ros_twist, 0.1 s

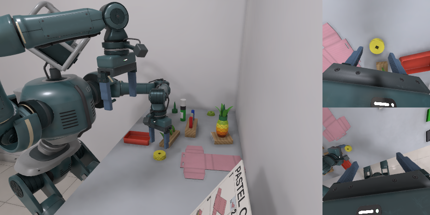R 403 -107 358, 0 0 -100, 0 -100 0, 110. L 392 149 75, 1 -3 -100, -94 34 -2, 74. Base. Camera 730 -563 535, -39 85 -35, 92 40 -3

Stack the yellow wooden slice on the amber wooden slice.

right_twist: {linear: {x: 0.000, y: 0.000, z: 0.000}, angular: {x: 0.00, y: 0.00, z: 0.00}}
right_gripper: {position: 0.110}
left_twist: {linear: {x: -0.005, y: 0.005, z: -0.083}, angular: {x: 0.06, y: -0.01, z: -0.04}}
left_gripper: {position: 0.074}
cmd_vel: {linear: {x: 0.000, y: 0.000}, angular: {z: 0.00}}
